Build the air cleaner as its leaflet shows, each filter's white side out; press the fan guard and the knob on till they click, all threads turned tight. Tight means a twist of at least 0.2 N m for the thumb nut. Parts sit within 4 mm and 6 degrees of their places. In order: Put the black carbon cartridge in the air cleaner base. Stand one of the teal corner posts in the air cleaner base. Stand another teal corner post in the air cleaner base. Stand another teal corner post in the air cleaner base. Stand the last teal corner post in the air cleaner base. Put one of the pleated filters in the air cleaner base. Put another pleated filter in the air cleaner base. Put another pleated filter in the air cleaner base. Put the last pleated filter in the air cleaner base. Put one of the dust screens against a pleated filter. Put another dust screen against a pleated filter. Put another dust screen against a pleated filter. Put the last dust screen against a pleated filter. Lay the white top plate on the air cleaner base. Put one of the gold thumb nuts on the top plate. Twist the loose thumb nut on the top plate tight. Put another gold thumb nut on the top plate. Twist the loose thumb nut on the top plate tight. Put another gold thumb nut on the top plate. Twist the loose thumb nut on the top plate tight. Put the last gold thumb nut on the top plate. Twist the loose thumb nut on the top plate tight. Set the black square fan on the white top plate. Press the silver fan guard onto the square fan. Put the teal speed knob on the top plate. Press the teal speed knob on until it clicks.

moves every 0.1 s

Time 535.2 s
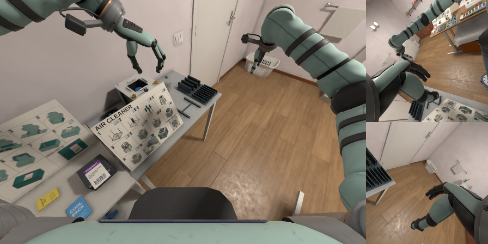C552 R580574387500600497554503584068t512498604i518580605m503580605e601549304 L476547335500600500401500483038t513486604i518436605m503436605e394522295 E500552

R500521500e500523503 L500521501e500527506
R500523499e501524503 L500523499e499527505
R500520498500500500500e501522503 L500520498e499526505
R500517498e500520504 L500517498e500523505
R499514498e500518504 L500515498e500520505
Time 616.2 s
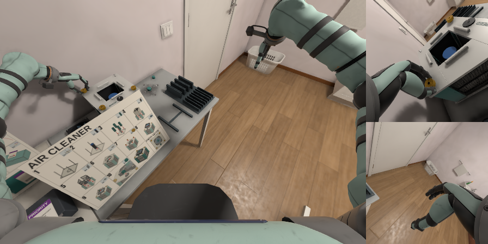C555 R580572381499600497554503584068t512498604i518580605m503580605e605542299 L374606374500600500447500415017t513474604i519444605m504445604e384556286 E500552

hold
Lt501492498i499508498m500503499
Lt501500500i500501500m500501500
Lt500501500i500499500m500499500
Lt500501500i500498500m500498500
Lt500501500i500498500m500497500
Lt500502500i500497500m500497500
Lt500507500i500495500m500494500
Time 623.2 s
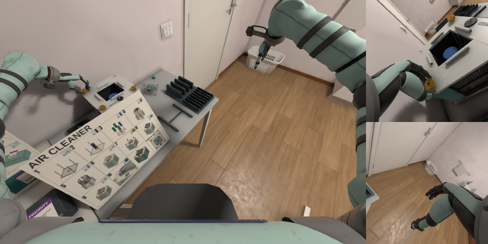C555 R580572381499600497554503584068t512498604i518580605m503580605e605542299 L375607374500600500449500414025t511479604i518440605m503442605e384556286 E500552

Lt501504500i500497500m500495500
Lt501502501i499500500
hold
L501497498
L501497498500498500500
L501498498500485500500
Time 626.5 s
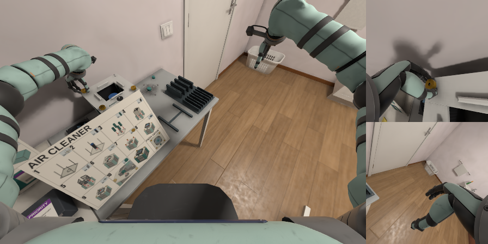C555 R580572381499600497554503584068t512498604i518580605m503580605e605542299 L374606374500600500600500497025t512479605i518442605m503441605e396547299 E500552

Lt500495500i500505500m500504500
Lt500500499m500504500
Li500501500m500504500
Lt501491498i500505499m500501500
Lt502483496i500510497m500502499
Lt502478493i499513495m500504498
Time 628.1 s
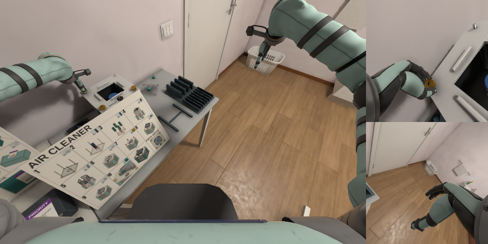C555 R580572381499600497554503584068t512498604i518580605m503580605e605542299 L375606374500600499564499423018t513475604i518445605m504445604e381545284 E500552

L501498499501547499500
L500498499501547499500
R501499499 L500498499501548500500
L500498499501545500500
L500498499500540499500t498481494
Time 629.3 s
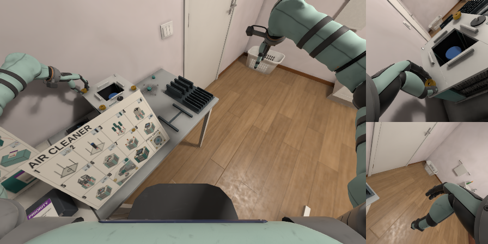C555 R580572382499600497554503584068t512498604i518580605m503580605e605542299 L375606374500600500456500410017t517476604i517445605m504446604e382555285 E500552

Lt500501500i500499500m500499500
Lt500501500i500498500m500498500
Lt499501500i500498500m500497500
Lt499502500i500497500m500497500
Lt497507500i500495500m500494501
Lt496507500
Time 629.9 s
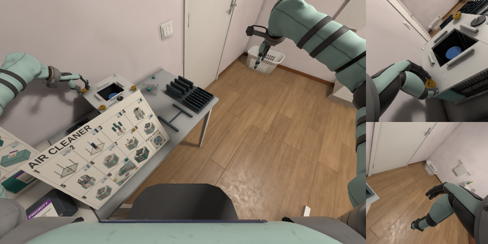C555 R580572381499600497554503584068t512498604i518580605m503580605e605542299 L375606374500600500456500410026t517480605i517441605m504441605e382555285 E500552

Lt497504500i500497500
Lt498501500m500498500
hold
hold
L501498499500493500500
L501498499500481500500
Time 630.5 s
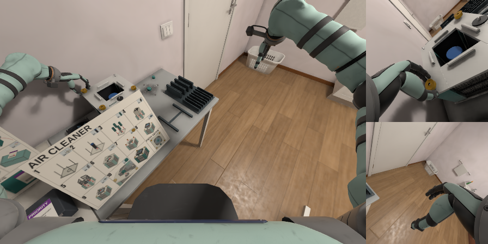C555 R580572381499600497554503584068t512498604i518580605m503580605e605542299 L375606375501600500460500408034t513484605i517438605m504437605e382554284 E500552

L500498498500470501500
L500498497500463501500
L502498498501460500500e497478497
L502498499501458499500
L501497500500460500500
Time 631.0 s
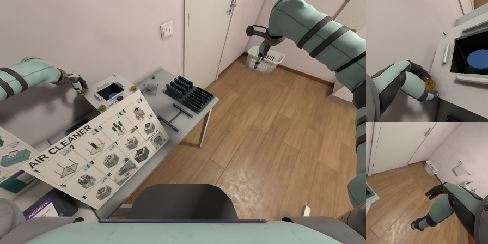C555 R580572382499600497554503584068t512498604i518580605m503580605e605542299 L375607374500600500519500402034t513484605i517438605m504437605e378545280 E500552

L501497500500465500500
L501498499501475500500
L500498498500488501500
hold
L501498499
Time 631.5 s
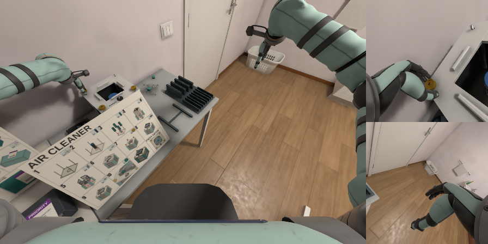C555 R580572381499600497554503584068t512498604i518580605m503580605e605542299 L375606374500600500561500421034t513484605i517438605m504437605e380543283 E500552

hold
Lt499494500i500505500m500505500
Li500510500m500510500
Lt500494500i500505500m500505500
Lt500495500i500505500m500505500
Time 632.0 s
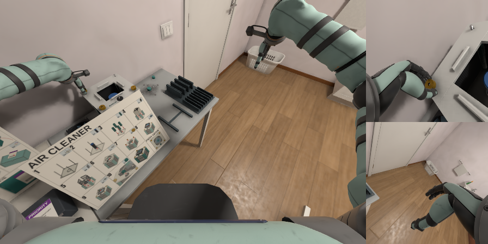C555 R580572381499600497554503584068t512498604i518580605m503580605e605542299 L375606374500600500561500420022t513479605i518444606m504444605e380543283 E500552

Lt500498500i500500499m500503500
Lt501490497i500508498m500503499
Lt502480493i500514495m500506497
Lt502477491i499516494m500508496
Li499516495m500509497
L500498498
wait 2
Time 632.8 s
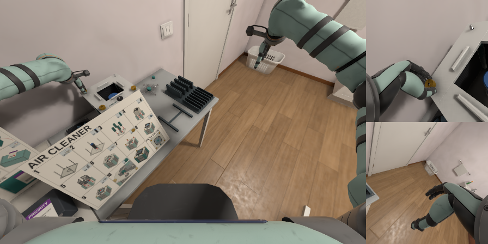C555 R580572381499600497554503584068t512498604i518580605m503580605e605542299 L375606374500600500561500420017t513476604i518446605m503446605e380543283 E500552

L500498498500502500500t502477491i499516494m501509496
L500498499500507500500t502475490i498518493m501510496
L500498499500511500500t502472488i498519492
L500498498500513500500i499519492m500510496
L500498498500514500500
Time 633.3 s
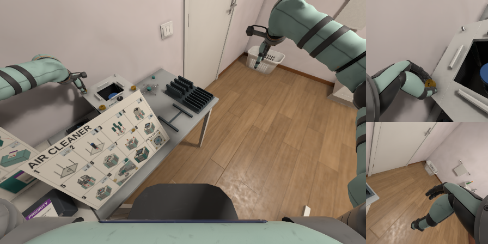C555 R580572381499600497554503584068t512498604i518580605m503580605e605542299 L375606374500600500548500412016t515476604i517446605m504447605e379544281 E500552

L501498499500514499500t500473489m500509496
L501498499500513499500t499474489i498517493
L501498499500512500500t498476490i498516494m501508497
L502498499501509500500t497477491m501507497
L501498499501504500500t496477491i498516494
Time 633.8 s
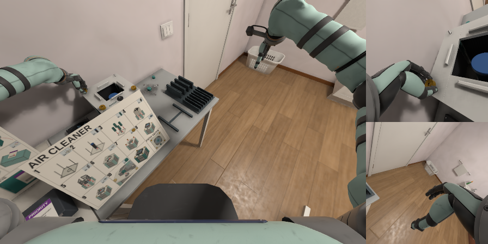C555 R580572381499600497554503584068t512498604i518580605m503580605e605542299 L375606375500600500529500404015t517476604i519447605m503448605e378545280 E500552

Lt496478491i498515494
L501498499500501500500t495478492i498515495m501506497
hold
hold
L501498498500504500500
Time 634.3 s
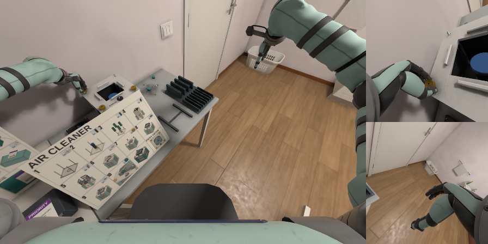C555 R580572381499600497554503584068t512498604i518580605m503580605e605542299 L375606375500600500527500404016t515476604i517447605m503447605e378545280 E500552

L501498498500509500500
L501498498500512500500t495479492
L501498498500514500500
L501498498500514500500t494479492
L502498498500514500500
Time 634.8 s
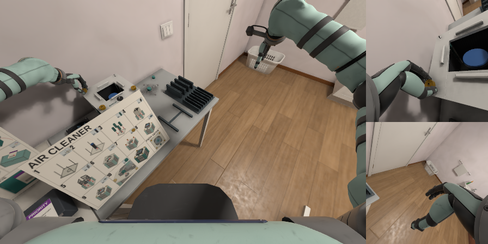C555 R580572381499600497554503584068t512498604i518580605m503580605e605542299 L375606374500600500505500400016t515476604i516446605m503447605e377547279 E500552

L502499498500513500500
L502499498500511500500
hold
L502498498500502500500t493478491i501516494m501508497
hold
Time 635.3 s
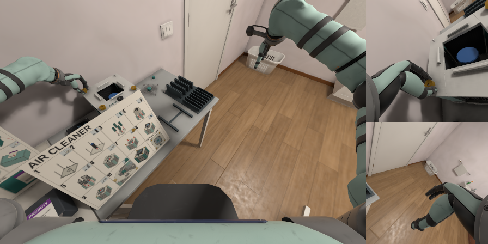C555 R580572381499600497554503584068t512498604i518580605m503580605e605542299 L376606374500600500491500400016t515475604i517446605m503446605e378549279 E500552

hold
L501498498500505500500
L501498498500510500500
L501498498500512500500
L502498498500514500500
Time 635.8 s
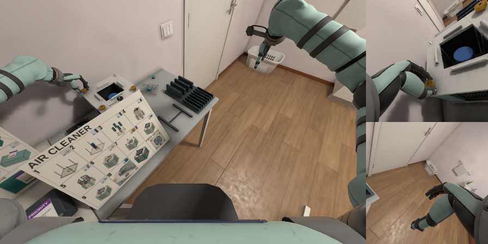C555 R580572381499600497554503584068t512498604i518580605m503580605e605542299 L375606374501600500482500402016t514475604i519447605m503446605e378551280 E500552

L501498498500514500500
L500498498500514501500t493478491i498511495m501510496
L500498498500513501500
L499498499500510500500
L498498499500506500500t494478491i499509497m500511495
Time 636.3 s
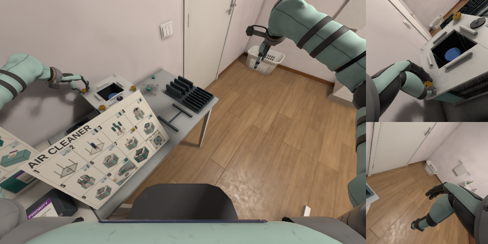C555 R580572382499600497554503584068t512498604i518580605m503580605e604542299 L376606374500600500457500410013t513474604i518452603m504445605e381554284 E500552

Lt495477491m500511495
L497498500m500512495
hold
Lt494480492i500508497
L497498500500501500500t493482493i500506498m501510496
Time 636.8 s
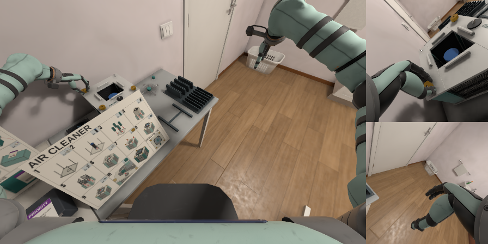C555 R580572382499600497554503584068t512498604i518580605m503580605e604542299 L376606374500600500455500411012t513474604i517452604m503445605e381555285 E500552

L496498500500504500500t493484493i500505498
L496498500500507500500t493484494i499504499
L497498500500508500500t493485494m501509496
L497498500501508501500t492483493i499506498m501510496
L497498500501505501500
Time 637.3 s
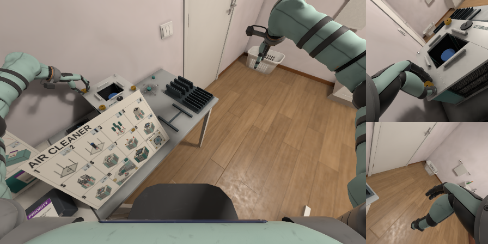C555 R580572382499600497554503584068t512498604i518580605m503580605e604542300 L376606374501600500446500416013t515474604i517451604m504446605e384556288 E500552

L497498499500502500500
hold
Lt491482493i500507497
L497498500t495487496i500506498m500507497
Lt497495498i500502499m500503499
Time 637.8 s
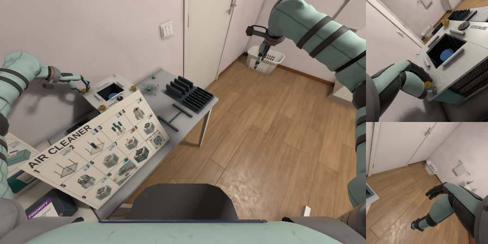C555 R580572382499600497554503584068t512498604i518580605m503580605e604542299 L376606374501600500443500418013t516474604i518451604m504446605e385556289 E500552

L496498501t499500500i500499500m500499500
L495498501t499501500i500499500m500498500
L496498500500497500500t498501500i499498500m500498500
L496498500500484501500t497502500i499499500m500497500e487493488
L497498500500470501500t496504500i499494500m500495500e478486477
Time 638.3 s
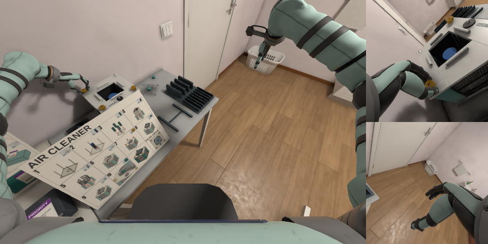C555 R580572382499600497554503584068t512498604i518580605m503580605e604542299 L375606375500600500451500413022t517479605i518446605m504443605e383555287 E500552

L499498497500461500500t495506500i500491500m500494500
L501498497501455500500t495506500i500491500
L502497498501454500500t498503500i500495500m499498500
L503498499501454500500i500499500
L502498500501458500500
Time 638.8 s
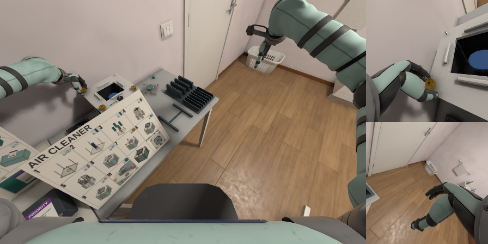C555 R580572381499600497554503584068t512498604i518580605m503580605e605542299 L375606374500600499522499403035t512484605i517436605m504437605e378543280 E500552

L500497500501465500500
L499497499500479501500
hold
hold
L501498498500500500500
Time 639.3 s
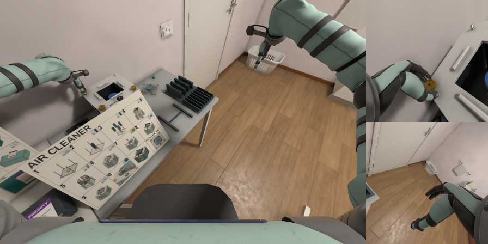C555 R580572381499600497554503584068t512498604i518580605m503580605e605542299 L375606374500600500560500420034t512484604i517437605m503438605e380542283 E500552

hold
Lt500497500i500502500m500503500
Lt500491500i500508500m500508500
Lt500494500i500507500m500506500
Lt501490498i500505499m500503499
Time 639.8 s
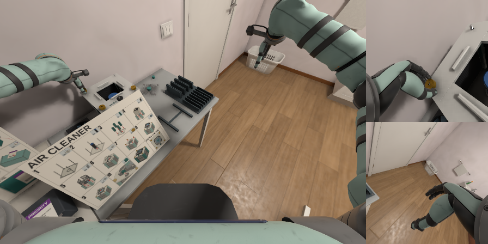C555 R580572381499600497554503584068t512498604i518580605m503580605e605542299 L375606374500600500560500420023t512479605i517443605m503443605e380542283 E500552

Lt502478492i500512496m500506497
Lt504467485i500520492m500510496
Lt505467484i499521491m501510496
L500498500i498522491
Lt505468484m501510497
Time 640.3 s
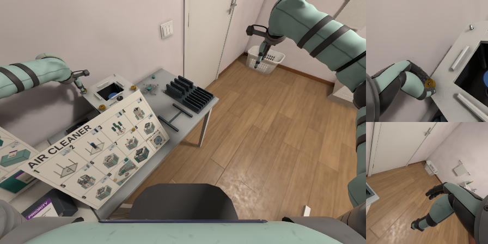C555 R580572381499600497554503584068t512498604i518580605m503580605e605542299 L375606374500600500560500420017t511475604i513445604m503447604e380542283 E500552

L500498499t506467484
L500499498500500500500m501509497
L500499498500504500500
L500498498500508500500
L500498499500511500500
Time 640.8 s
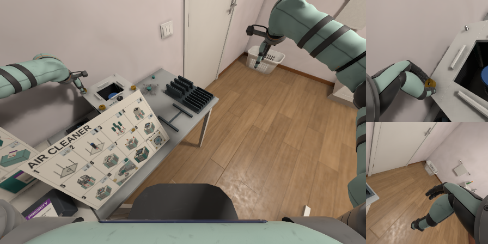C555 R580572381499600497554503584068t512498604i518580605m503580605e605542299 L375606374500600500553500415016t512475604i513445604m503447604e380542282 E500552

L501499499500514500500
L501499499501514500500
L501498500501514500500
L502499500500513500500t502468483i504523490
L503499500500510500500
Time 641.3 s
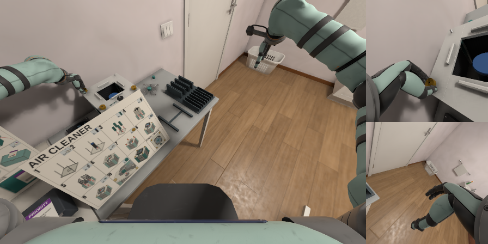C555 R580572382499600497554503584068t512498604i518580605m503580605e605542299 L375606374500600500530500405015t516474604i513444604m503448604e378543280 E500552

L503498500500506500500t499468484i504524490
hold
hold
Lt497468484i500523491m500507497
L504498500500501500500
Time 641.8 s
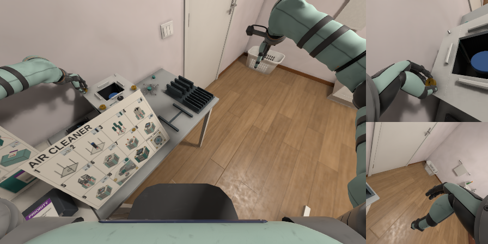C555 R580572382499600497554503584068t512498604i518580605m503580605e605542299 L375606374500600500527500404013t516474604i524448604m503448604e378544280 E500552

L504498500500505500500t496469484i496520492
L502499501500509500500t497471486i491510496
L502499500500512500500t497475489i492509497m502507497
L502498500500514500500t497476490i495511496
L501499500500514499500i497513495m502509496
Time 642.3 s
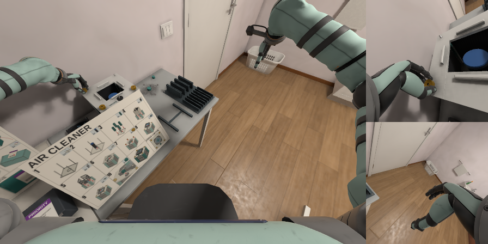C555 R580572382499600497554503584068t512498604i518580605m503580605e605542299 L375606374500600500510500401015t514474604i520447605m502445605e377545280 E500552

L500499500500514500500t497477490m502511495
L500499499500513500500t497476490
L500499499500510500500t497473487i498514494m501511495
L500499499500506500500t497470485i498517493m501512494
Lt497469485
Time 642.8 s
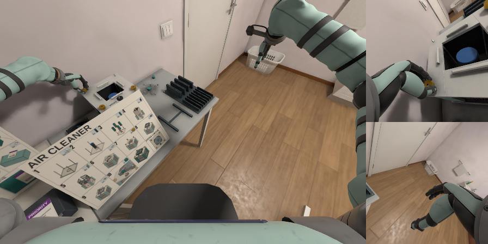C555 R580572381499600497554503584068t512498604i518580605m503580605e605542299 L376606374500600500490500400014t515474604i517448604m503446604e378548280 E500552

Li500518492
Lt497469484
hold
Li497513494m501513494e501507501
Lt497470485i497511496m501514494e501514500
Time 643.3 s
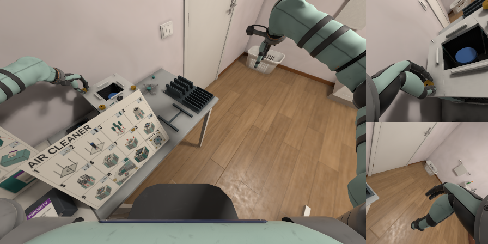C555 R580572381499600497554503584068t512498604i518580605m503580605e604542299 L376606374500600500490500400012t514473603i519451603m502445604e377549280 E500552

Le502519500
Le503522500
Lt497472486i498511495e504523501
Lt496474488i498509496e505522502
L498498500500500500500t496475489m502513494e507523503
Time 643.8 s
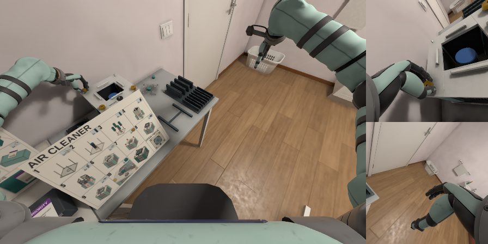C555 R580572382499600497554503584068t512498604i518580605m503580605e604542299 L376606374500600500490500401012t514473604i518451604m502445605e378560279 E500552

Lt496476489i499508496e510525504
Lt495476490i499508497e511523504
L497499499i499507497
Lt496474488i499509497
hold
hold
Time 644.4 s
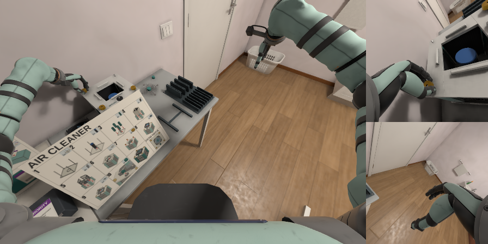C555 R580572382499600497554503584068t512498604i518580605m503580605e604542299 L376606374500600500490500401013t513473604i518451604m502445604e381569279 E500552

Lt497484494i499506498m501509497
Lt499497499i500501499m500502499
Lt500501500i500499500m500499500
Lt500501500i500499500m500498500
Lt499501500i500498500m500498500
Lt499502500i500497500m500498500
Lt498509500i499491501m500493500
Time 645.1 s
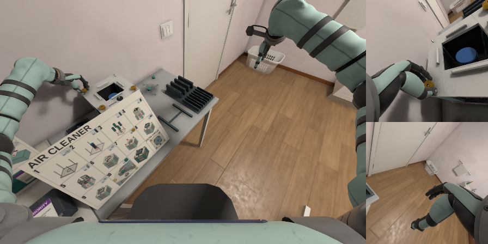C555 R580572381499600497554503584068t512498604i518580605m503580605e605542299 L376606374500600500490500401021t514477604i519446604m502441605e381568279 E500552

Lt498512500i499487501m501492500
Lt499509500i499488501m501495500
Lt500503500i500495500
hold
hold
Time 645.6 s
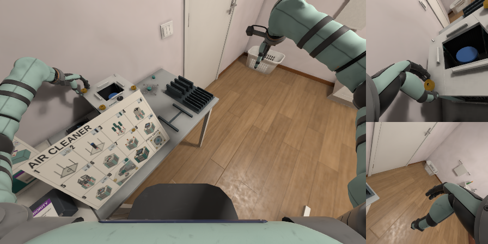C555 R580572381499600497554503584068t512498604i518580605m503580605e605542299 L375606374500600500490500401038t513486604i518435605m503435605e381568279 E500552

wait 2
L501497499
hold
L500494498
L500487498
L502479497500501500500
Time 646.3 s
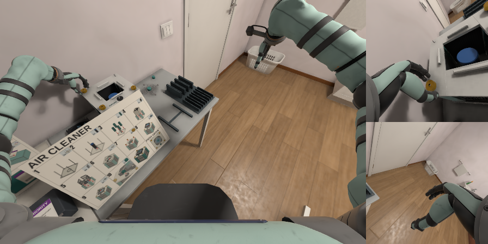C555 R580572381499600497554503584068t512498604i518580605m503580605e605542299 L375605374500600500490500400038t513486604i518435605m503435605e381567279 E500552

L504472492500504500500
L507473484500508500500
L511485474500513500500
L513496467500516500500
L514501464500518499500
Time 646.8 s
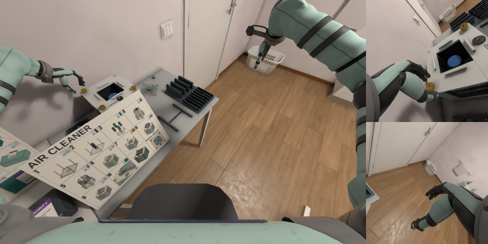C555 R580572381499600497554503584068t512498604i518580605m503580605e605542299 L380595364499600501472500404038t513486604i518435605m503435605e375564270 E500552

L515503463499519499500
L516504464499519499500
L515505465499519499500e494506479
L513509469499517499500
L511513475499513499500
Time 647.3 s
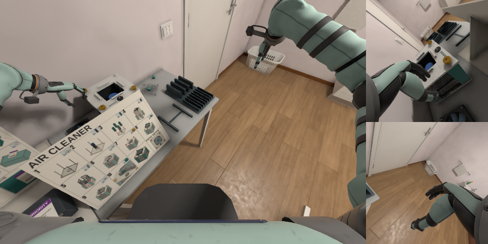C555 R580572382499600497554503584068t512498604i518580605m503580605e605542299 L388598346500600501441500419038t513486604i518435605m503435605e370566257 E500552

L507515485499507500500
L503513494500503500500
L501506498
hold
hold
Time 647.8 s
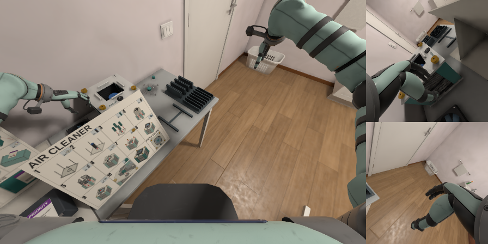C555 R580572382499600497554503584068t512498604i518580605m503580605e605542299 L389604342500600500436500423038t513486604i518435605m503435605e370569254 E500552

hold
B498501500
B489504500
B476509500
B463514500
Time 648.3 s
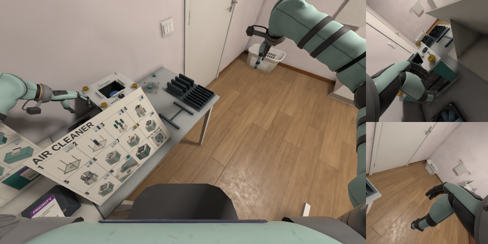C555 R580573380499600496554504584068t512498604i518580605m503580605e604542296 L389604341500600500436499423038t513486604i518435605m503435605e369569250 E500552

B454518500
L497498492 B449520500
B449520500
B453518500
L503500505499500500500 B462515500
